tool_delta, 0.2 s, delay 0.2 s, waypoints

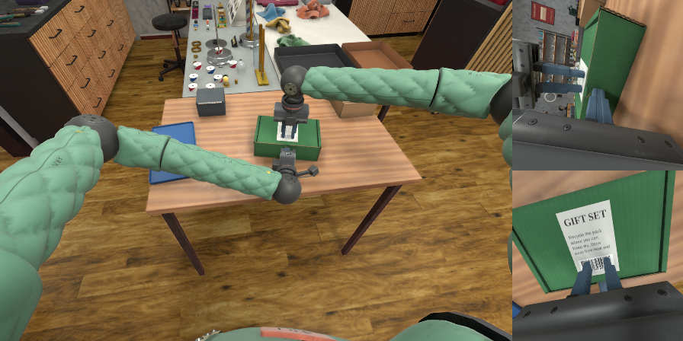R 115 582 648, 0 100 2, 99 0 -11, 23. L 108 612 591, 12 26 96, -3 97 -26, 0. Head -5 50. Camera 667, 0 77 64, 100 0 0

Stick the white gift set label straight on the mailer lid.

R483517464500498499511 L494484457500500500540
